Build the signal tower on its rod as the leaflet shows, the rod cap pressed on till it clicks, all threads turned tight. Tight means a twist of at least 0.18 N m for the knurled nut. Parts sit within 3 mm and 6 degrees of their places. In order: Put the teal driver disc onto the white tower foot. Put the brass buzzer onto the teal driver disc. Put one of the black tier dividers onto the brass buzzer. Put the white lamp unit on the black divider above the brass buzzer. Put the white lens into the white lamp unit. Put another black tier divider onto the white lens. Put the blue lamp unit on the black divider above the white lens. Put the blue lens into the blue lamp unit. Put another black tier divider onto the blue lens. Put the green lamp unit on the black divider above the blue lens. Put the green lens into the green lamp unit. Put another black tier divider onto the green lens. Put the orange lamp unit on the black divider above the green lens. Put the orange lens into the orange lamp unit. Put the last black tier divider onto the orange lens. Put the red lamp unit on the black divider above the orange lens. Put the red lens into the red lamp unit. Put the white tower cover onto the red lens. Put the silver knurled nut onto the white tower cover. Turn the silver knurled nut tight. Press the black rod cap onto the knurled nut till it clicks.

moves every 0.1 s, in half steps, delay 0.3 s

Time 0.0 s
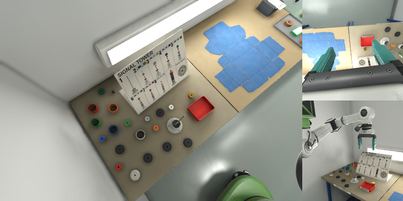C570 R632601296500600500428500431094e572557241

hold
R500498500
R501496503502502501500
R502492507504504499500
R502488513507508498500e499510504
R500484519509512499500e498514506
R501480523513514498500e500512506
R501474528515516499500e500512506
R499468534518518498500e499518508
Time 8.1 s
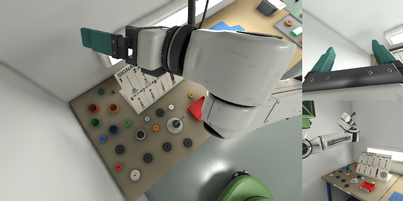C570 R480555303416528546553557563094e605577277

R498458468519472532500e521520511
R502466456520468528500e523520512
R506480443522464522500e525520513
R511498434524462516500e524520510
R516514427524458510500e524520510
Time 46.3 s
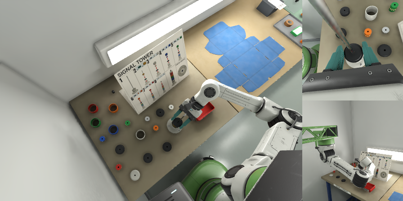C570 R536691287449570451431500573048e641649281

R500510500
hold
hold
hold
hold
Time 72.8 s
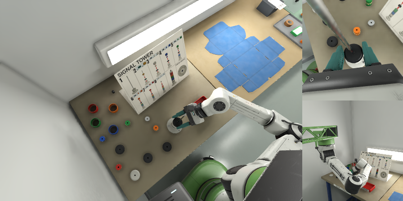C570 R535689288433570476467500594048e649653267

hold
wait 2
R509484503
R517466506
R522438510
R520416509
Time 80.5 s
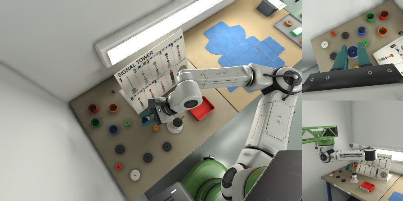C570 R496656283434571477467500594026e615616308

R594452517
R595460513
R588474508e566520429
R577488505e553520436
R557498500e537520451
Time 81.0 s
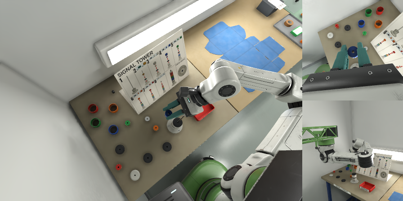C570 R520642287434571477467500594026e637617292

R536502499e521516469
R517502499500500500500e509510486
Re504500495
hold
hold
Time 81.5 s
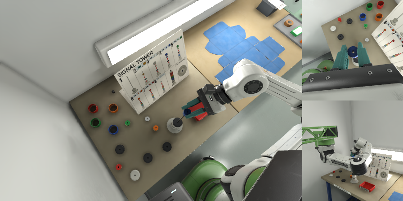C570 R536639288434571476466500594026e650622277

R499504502
R499512502
R499516502
R500518500
R500526500
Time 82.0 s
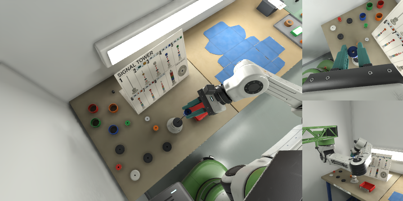C570 R536640288433571476466500594026e650622276

R500538500
R501558498
R501578498
R500594500
R500602500
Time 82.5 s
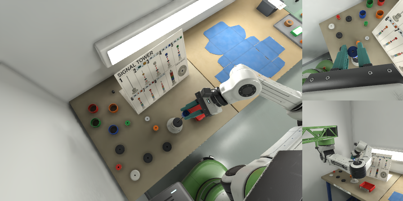C570 R536648288433571476467500594026e650627275

R500600500e498554480
R500590500
R500572500
R502554501
R500536500
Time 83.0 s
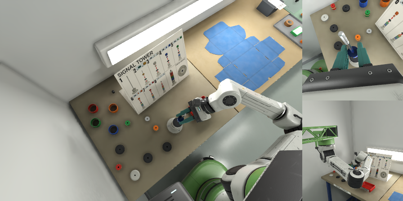C570 R536673288433570476466500594026e650643271

R500522500500500500516
R500510500
hold
hold
hold
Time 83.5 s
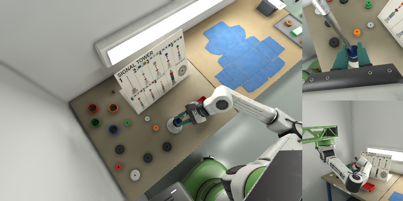C570 R536685288433571476466500594026e650650268

hold
hold
hold
R511488504
R523476512
R535458529500502500500
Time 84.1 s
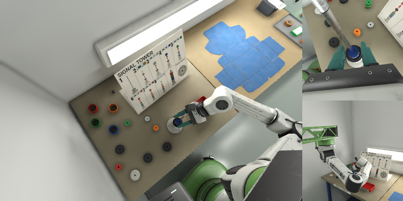C570 R536685288433571476467500594042e650650267

R534444543500504500500
R512438559500506500500
R482444568500506500500
R447454564500506500500
R421466552500508500523
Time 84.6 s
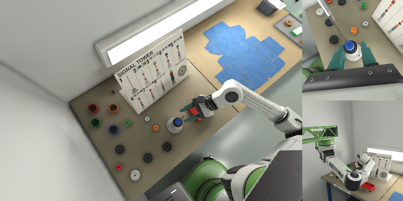C570 R542675295433571478469500595042e652645266

R404476535500508500500
R397484518500508500500
R394494502502508501500
R393502487502508501500
R394512475500506500500
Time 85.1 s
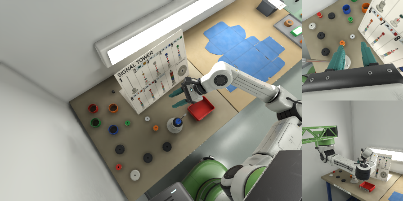C570 R525665308432571481474501597042e642636285

R400520464500506500500
R407528456500508500500
R413538450501506503500
R419546445501506503500
R426552444
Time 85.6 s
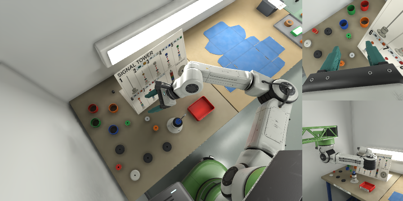C570 R497668303431571486480501598065e622630304

R430558445500504500500
R431562449500504500500
R427564454500504500500
R428564463500504500500
R433558473
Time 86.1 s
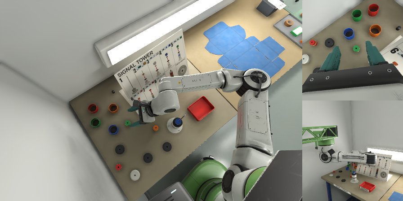C570 R477681289430571489484500599065e600630314

R440548484
R454534493
R471522499
R487510500
R496502501
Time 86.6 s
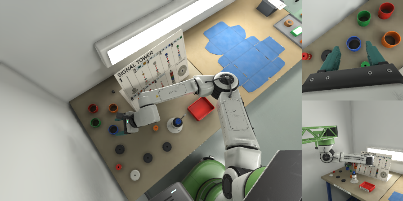C570 R459696282430571490486500599065e578641317

hold
hold
R492514497
R484530497
R479542495
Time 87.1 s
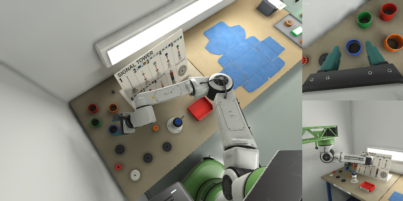C570 R456698282430571490486500599065e573643317

R476542496500502500500
R480534497
R488522498500500500482
R494512500
hold
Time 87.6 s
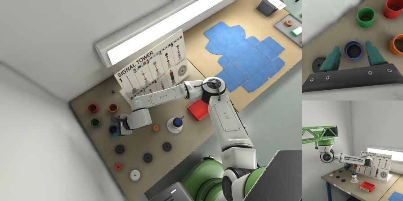C570 R451707281430571490487501599065e569648315

hold
hold
hold
R500500500500500500496
hold
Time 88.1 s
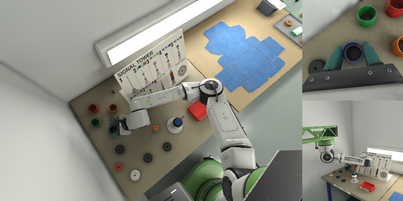C570 R450709281430571490487500599050e567650314

hold
hold
hold
R501500498
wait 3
R508488501
R520472503
R539450504502498501500
R552436507e554448514
R563424508500496500500
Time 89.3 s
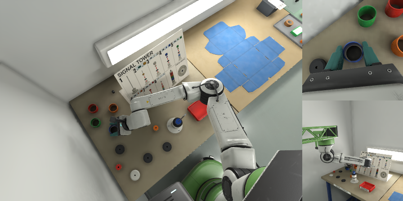C570 R451708281430571490487500599049e568650314

R566420510498494499500
R568420510498492499500
R568420510500490500500
R570420511500488500500
R570420511500488500500
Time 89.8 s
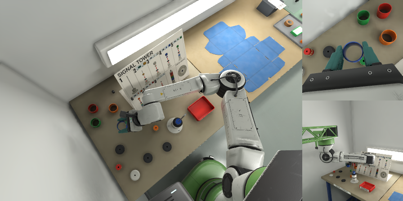C570 R466690283430571488484500599049e582637317

R573422510500488500500
R573424510500488500500
R573424508498488499500
R573424508498490499500
R575426508500492500500
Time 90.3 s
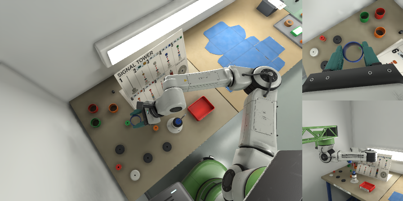C570 R485669286432571482474500597049e604623313

R580428508500494500500
R582432506
R585438505
R590448503
R592458501
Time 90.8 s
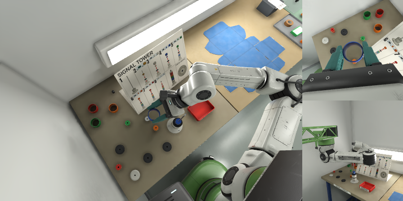C570 R506649288434571477467500594049e625619303

R587476498
R577490496
R556500496
R537504498
R518504498
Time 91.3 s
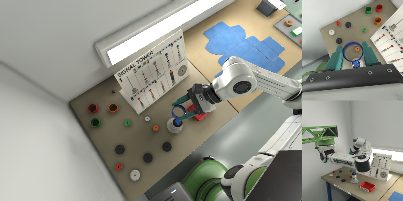C570 R529639288434571477467500594049e643621285

R506502500
hold
hold
R499512502499500502500
R499528502
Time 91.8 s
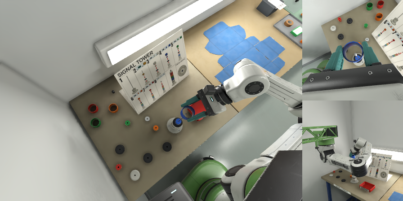C570 R536639287434571477467500594049e649625277

R499546502
R500562500
R500584500
R501598498e504560476
R501606498e500560475
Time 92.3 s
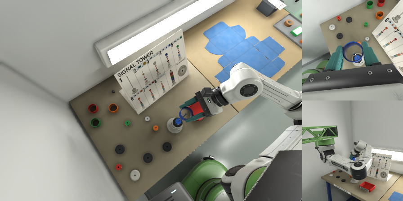C570 R535647288433570476467500594049e649630277

R502604501
R502592501
R500576500
R500556500
R500538500
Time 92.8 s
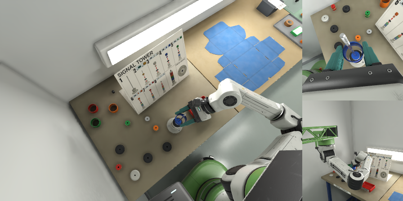C570 R535673287433570476467500594049e650646270

R502524501
R502516501
hold
hold
hold
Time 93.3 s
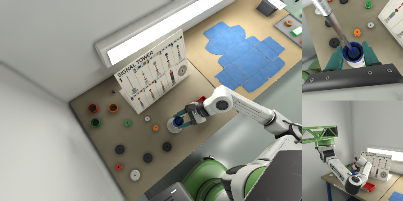C570 R536685288433570476467500594049e649654266

hold
R500500500500498500515
hold
hold
hold
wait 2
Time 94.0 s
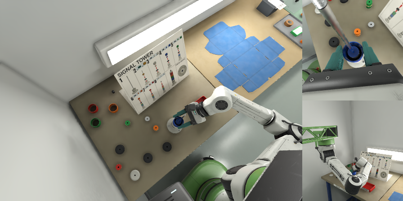C570 R536685288433571476466500594054e649654266

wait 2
R512494502
R529488508
R550484508
R563484502
R563492483499502502500
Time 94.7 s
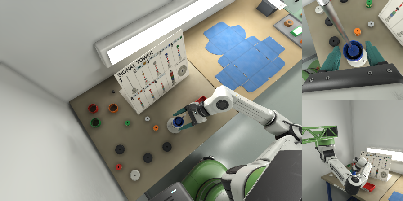C570 R537685288433571476466500594064e649654266

R549502462496504505500
R524514436494504513500
R503526421494506517500
R481532420494506517500
R462536430495506515500
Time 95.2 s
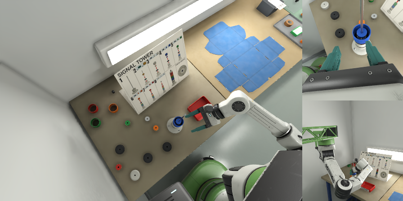C570 R551683283431568476468500595064e656653249

R443542445496504511500
R431542454498502506500e470552490
R433540467499502504500
R443532475
R459524484
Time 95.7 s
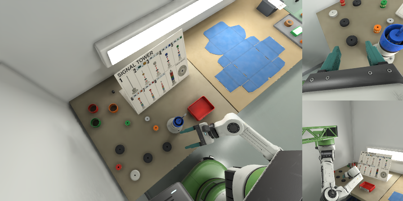C570 R542693265421557477473500596064e653666227

R472514490
R487508496500500500500
hold
hold
hold
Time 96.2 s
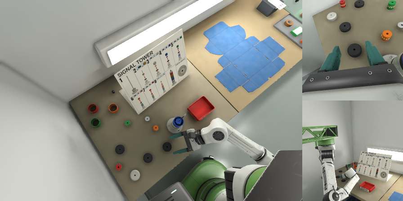C570 R530700260420556478473500596064e647675230

R492514497
R482530496
R475540494e480526502
R475544492e479526499
R479536493e484520499
R486524497500500500481e489512501
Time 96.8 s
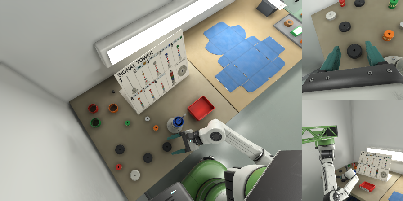C570 R528703260420556478473500596064e646677230

R494512498e493506502
R498504499e497502501
hold
hold
hold
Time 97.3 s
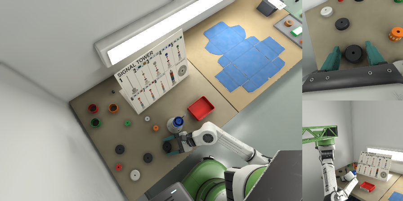C570 R523711258420556478473500596064e642682230

hold
hold
R500500500500500500494
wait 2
R509488503
R521474507
R536452512e523472495
R546434515e528464492
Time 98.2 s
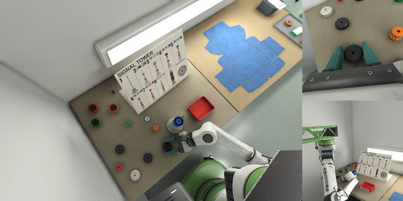C570 R523711258420556478473500596049e642682230

R551422519e531458496
R551416523e531454502
R550412527e528454510
R545410530500498500500e525454519
R537410534e523454533
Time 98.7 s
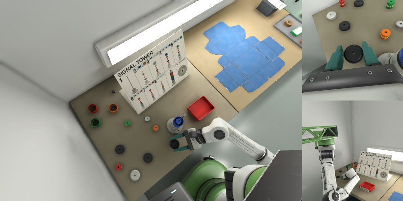C570 R533697262420556478473500596049e648674229

R532408538499496502500e521450543
R525406540499496502500e518448553
R518404540499496502500
R509404535500494500500
R500402532500494500500
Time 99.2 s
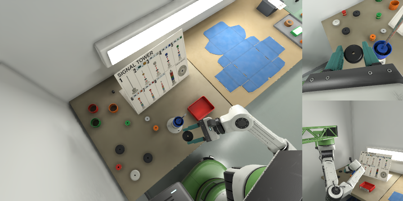C570 R544674270421556476472500596049e655661236

R485404533499494502500
R469414536
R456440538
R452468537e479462569
R459492528
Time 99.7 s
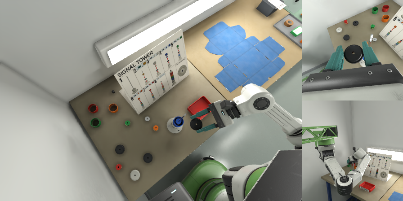C570 R546648279422557472467500594049e657644254

R470504520
R484504509
hold
hold
R501506503
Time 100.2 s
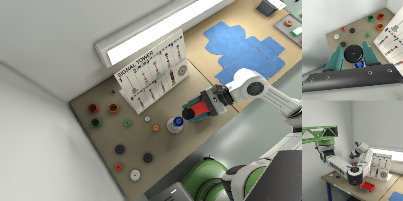C570 R536641287422556472466500594049e652636270

R501512503
R500514500
R501516498
R500520500
R500526500
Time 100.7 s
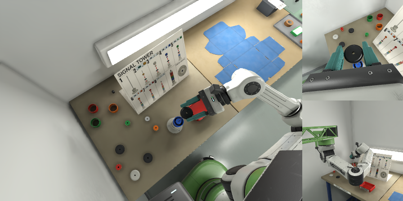C570 R535643288422556472466500594049e652637271

R500542500
R500560500
R500578500
R500590500
R500590500e494548473
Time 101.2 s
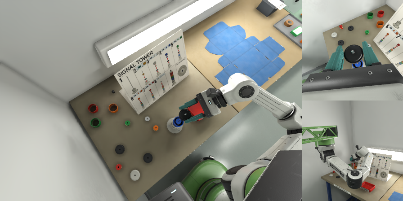C570 R535651288422556472466500594049e652642269

R503582499
R502568501
R500552500
R500534500
R500520500501500498515
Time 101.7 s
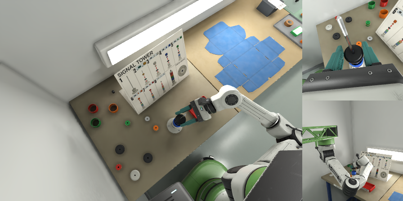C570 R535673288422555472466500594049e650656262

R500510500
R500504500500500500500
hold
R500498500
hold
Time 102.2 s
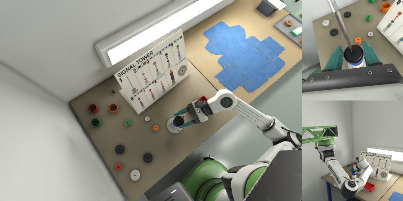C570 R535680288422556472466500594056e649660259

hold
hold
R513490504
R526478511501502498500
R523456512
R508434509501504498500
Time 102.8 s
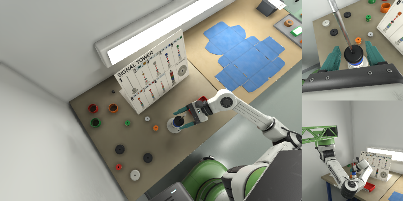C570 R535680288422556472466500594064e649660259

R478418503501504496500
R453410497501504496500
R433414492501504496500
R423422489501506496479
R415432488502508494500
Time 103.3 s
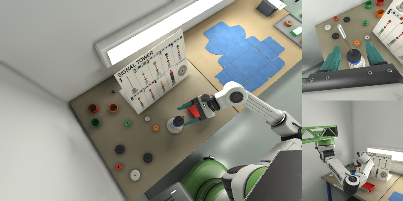C570 R536664290423558475469500595064e652651263

R410446491502508494500
R408478497502508494500e430410588
R408512503503510492500e418426580
R413546509503510492500e419454572
R416566512502508494500e415474564
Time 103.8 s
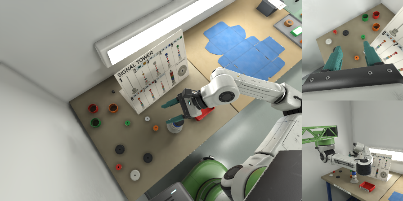C570 R514647287425563480475500597051e641628287

R421580516501508496500e416490556
R425584515501506496500e416506550
R432590513501506496500e414518543
R437594513501506496500e420530537
R444600509502504494500
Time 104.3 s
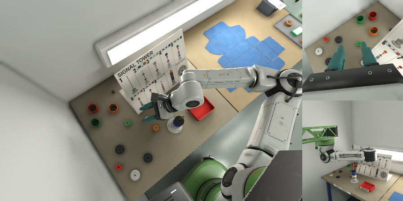C570 R492661290427567486482500598043e619616306

R454604506502504494500
R470594502501504496500
R484584499501504498500
R492564497
R499542497
